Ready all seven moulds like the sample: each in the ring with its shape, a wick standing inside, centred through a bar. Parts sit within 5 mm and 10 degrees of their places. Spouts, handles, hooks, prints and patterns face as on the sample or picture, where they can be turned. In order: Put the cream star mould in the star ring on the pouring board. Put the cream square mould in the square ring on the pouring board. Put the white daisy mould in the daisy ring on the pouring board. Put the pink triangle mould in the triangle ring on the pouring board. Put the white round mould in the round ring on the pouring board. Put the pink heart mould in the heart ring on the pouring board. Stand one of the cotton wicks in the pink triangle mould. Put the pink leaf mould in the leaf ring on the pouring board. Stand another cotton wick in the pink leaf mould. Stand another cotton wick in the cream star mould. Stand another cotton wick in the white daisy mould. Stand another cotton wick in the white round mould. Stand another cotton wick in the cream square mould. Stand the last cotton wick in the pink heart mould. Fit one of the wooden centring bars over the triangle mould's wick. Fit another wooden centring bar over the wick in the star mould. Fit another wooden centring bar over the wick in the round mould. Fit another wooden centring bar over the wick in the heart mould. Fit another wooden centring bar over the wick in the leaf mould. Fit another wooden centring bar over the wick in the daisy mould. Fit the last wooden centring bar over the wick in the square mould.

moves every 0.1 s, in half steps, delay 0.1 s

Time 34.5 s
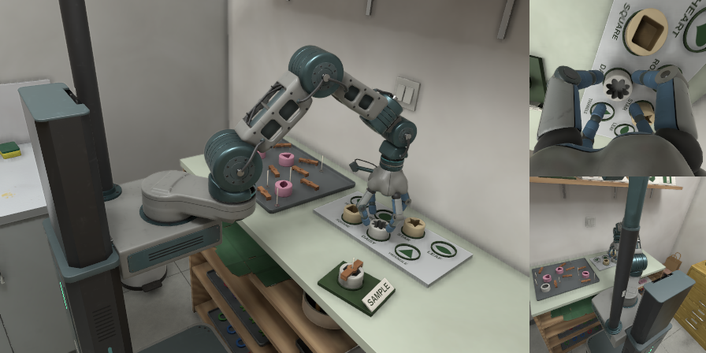C528 R584654498500600500596500528070t500455658i545500658m500545658r455500658e525553478

R460464577500508500500
R454486595500510500500
R450496597500510500500
R448500597501510502500
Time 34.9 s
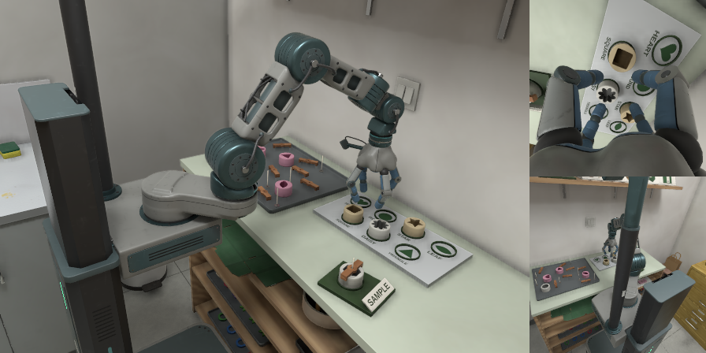C528 R576649513501600500597499523071t500455658i545500658m500545658r455500657e519549486

R450500599501510502500
R450500599500510500500
R450500597500510500500
R450500597500512500500e485506548
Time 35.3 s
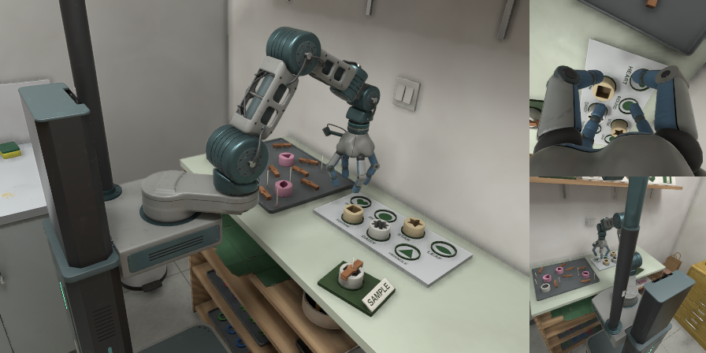C528 R564649536501600499599500514071t500455658i545500658m500545658r455500657e515548497

R450500599501512502500
R450500597502510501500
R448502599502510499500
R450500599500510500500
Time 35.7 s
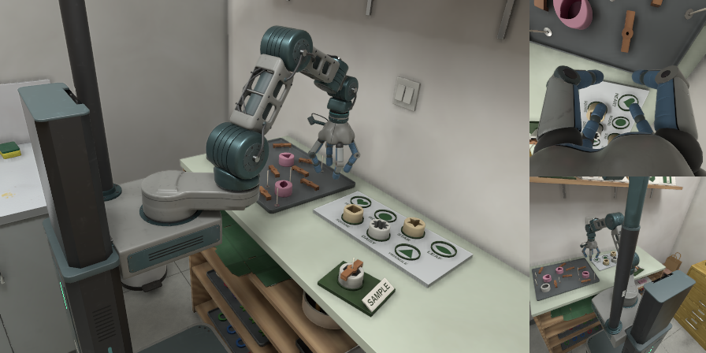C528 R555649555500600500600500507071t500455658i545500658m500545658r455500657e512550509

R450500599500510500500
R450500597500510500500
R450500597502510499500
R450500597502510499500
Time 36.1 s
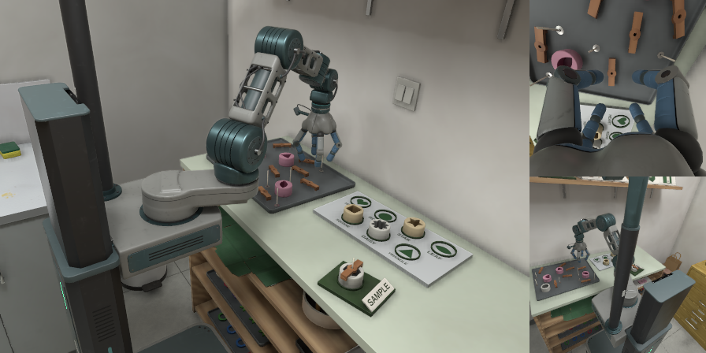C528 R542649578500600499600500498071t500455658i545500658m500545658r455500657e508553523

R450502597500510500500
R450502597500510500500
R450502597502510499500
R454508589502508499500
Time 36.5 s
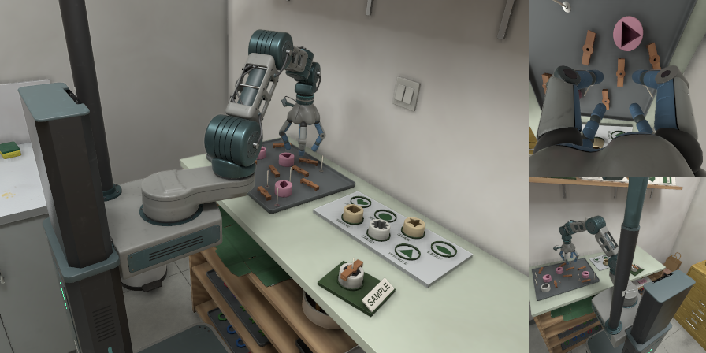C528 R533649596500600499600500491071t500455658i545500658m500545658r455500657e503558538

R461516579502506499500
R472524554
R486524529
R495516510
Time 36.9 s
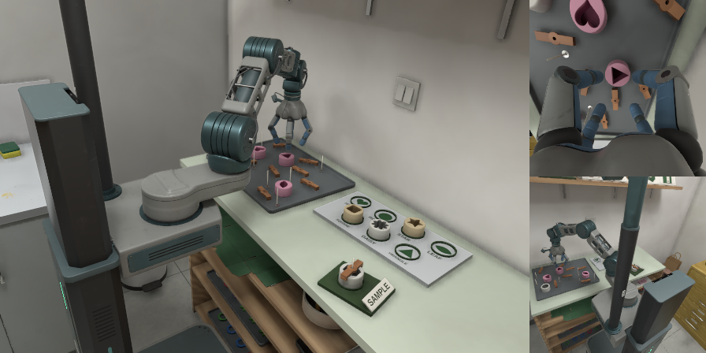C528 R525653610500600499599500488071t500455658i545500658m500545658r455500657e500564548

R499508502
R500502500500500500500
hold
hold
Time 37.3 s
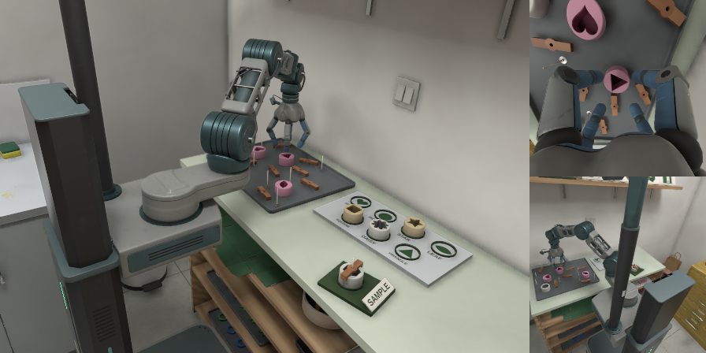C528 R525655611500600500599500488071t500455658i545500658m500545658r455500657e500564548

hold
R499516498e506512498
R499536496
R499550496
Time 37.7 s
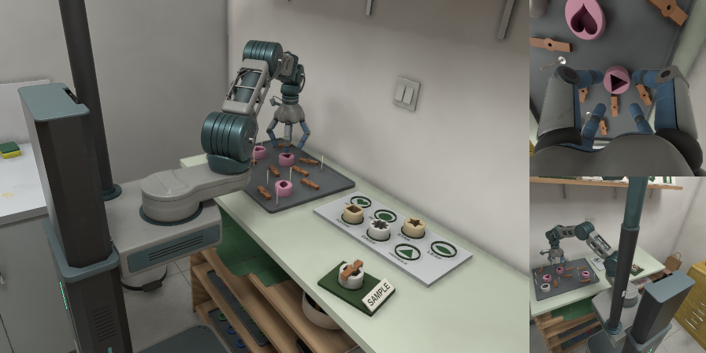C528 R525658611500600500599500487071t500455658i545500658m500545658r455500657e500567548

R498552501t500505500i495500500m500494500r505500500
R498546501
R500532500t500506500i495500500m500494500
R502514499t500506500i495500500m500494500r505500500
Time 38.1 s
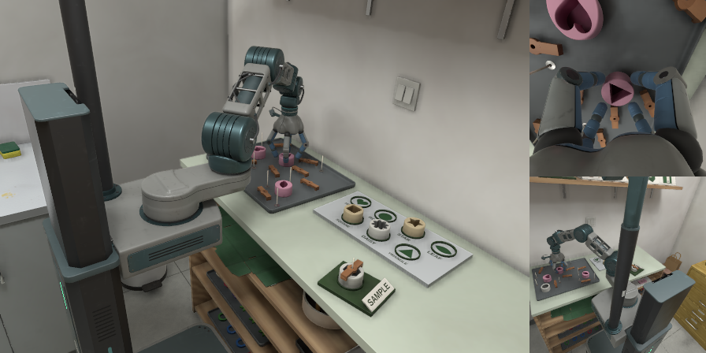C528 R525668611500600500599500488058t500461658i540500658m500539658r460500657e501570551

Rt500506500i495500500m500494500
Rt500506500i495500500m500494500r504500500
Rt500499500i495500500m500499500r504500500
Rt500499499i500500499r504500500
Rt500503499i498500499m500496499r501500500
R500498500t500509497i490500496m500488496r508500497
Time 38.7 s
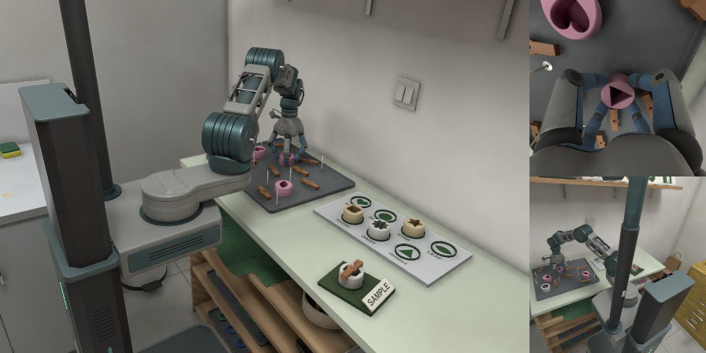C528 R525668611500600500599500488054t500463658i537500658m500536658r464500658e501570551

R500482500t500514496i482500494m500481493r516500494
R499460498t500515495i478500492m500477491r520500492
R501432496
R507416488
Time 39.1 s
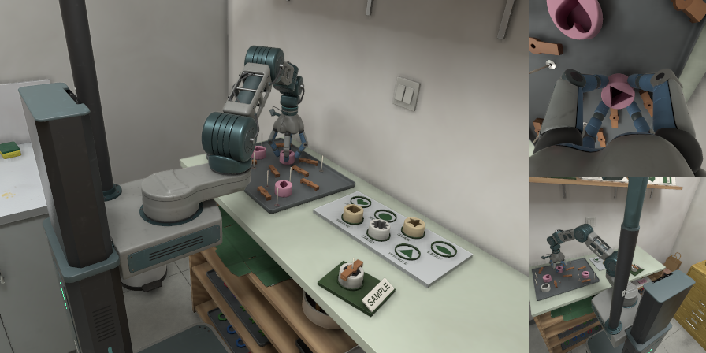C528 R525660610500600500599500488048t500467657i535500657m500534657r466500657e500567549

R523426460
R539450430
R549474412
R551490405501502502500
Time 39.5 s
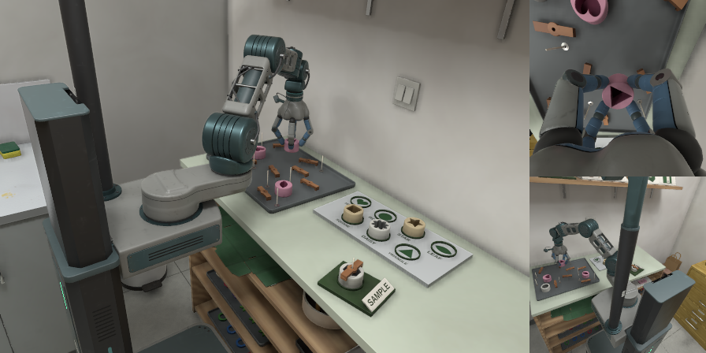C528 R532649598501600500599499488047t500467657i534500657m500533657r466500657e503558537

R552498403
R554500402498502501500
R554500402
R554500402e523486432
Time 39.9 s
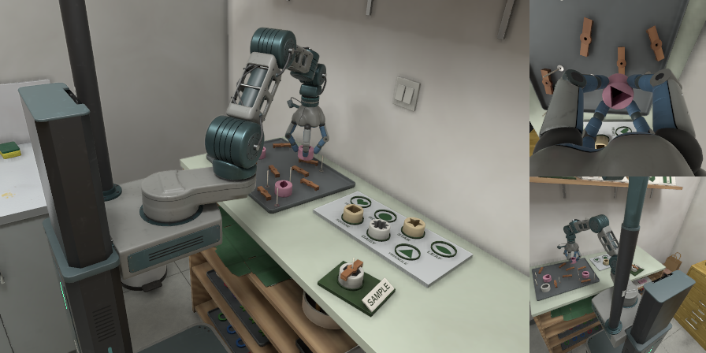C528 R542649580500600500599500486047t500467657i534500657m500533657r466500656e508552523

R555498400500502500500e525490432
R556498402
R553500405
R552500403
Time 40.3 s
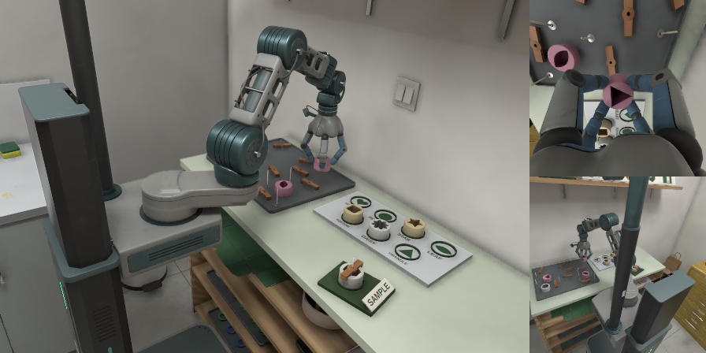C528 R555649557500600501599500486047t500467657i534500657m500533657r466500656e513550509

R554500400498502501500
R556498402
R555500404
R554500402500502500500
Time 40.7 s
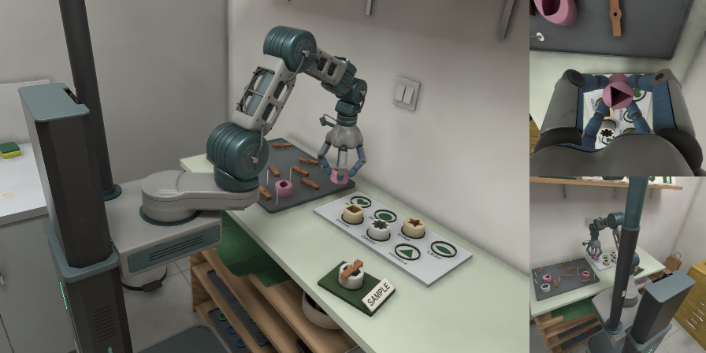C528 R565649539500600500599500485047t500467657i534500657m500533657r466500656e517549498

R554500400
R554498402499502498500
R554498402
R552500403498502501500
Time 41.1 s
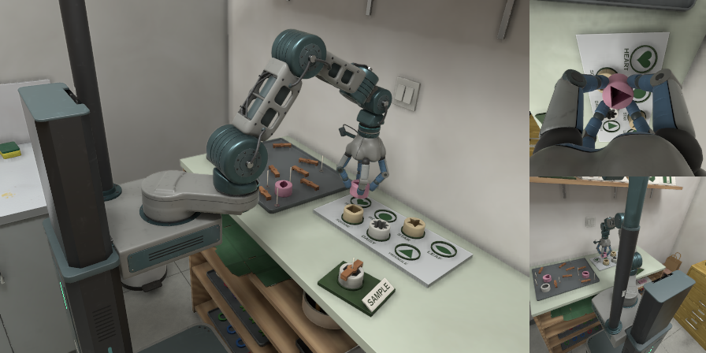C528 R577649518500600500599500484047t500467657i534500657m500533657r466500656e521549487

R554500402e526516448
R554500402
R554498402499502498500
R553500405
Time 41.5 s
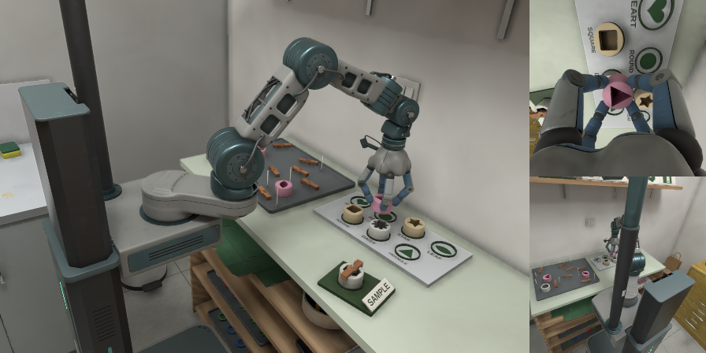C528 R588649497499600500599500483047t500467657i534500657m500533657r466500656e527553477

R549508412t500513495i480501492m499479491r518501493
R544514418i480501492m499479491r518501493
R531520445i480501492m499479491r518501493
R518524470i480501492m499479491r518501493
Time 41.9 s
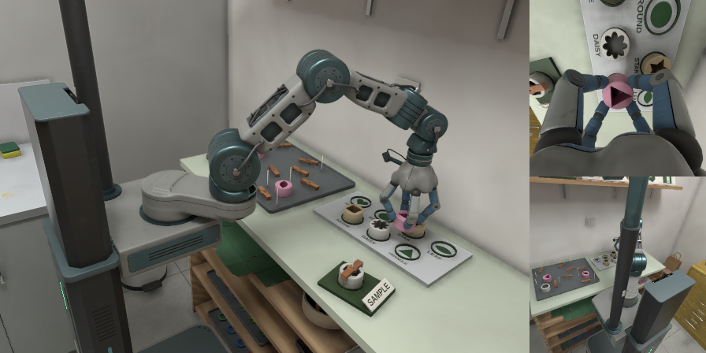C528 R599651479500600500598500482047t500468657i534500657m500533657r466500656e533558470

R507516488i480501492m499480492r518501493
R503506495i480501492m499480492r518501493
Ri480501492m499480492r518501493
Ri480501492m499480492r518502493
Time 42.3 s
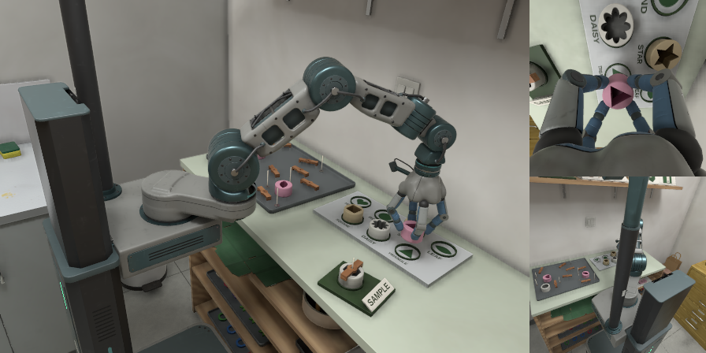C528 R600654476500600500598500482047t500468657i534500657m500533657r466500656e534560469

Ri480502492m499480492r518502493
Ri480502492m499480492r518502493
R498502501i480502492m499480492r518502493
R498518501i480502492m499480492r518502493
R500536500i480502492m499480492r518502493
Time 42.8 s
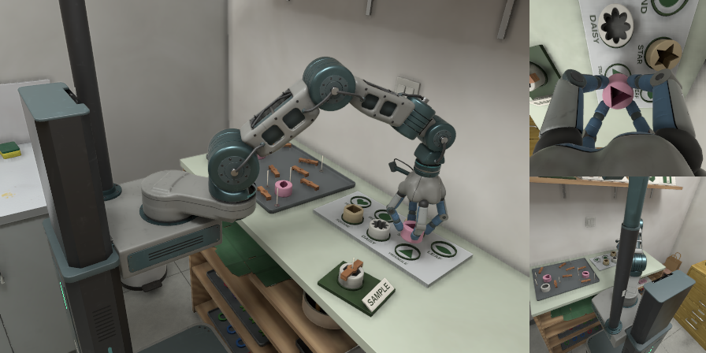C528 R600654476500600500598500482047t500468657i534500657m500533657r466500656e535560469

R500548500i480502492m499480492r518502493
R500548500i480502492m499480492r518502493
R498538501i480502492m499480492r518502493
R501526502t500510497i485501495m499484495r514501496
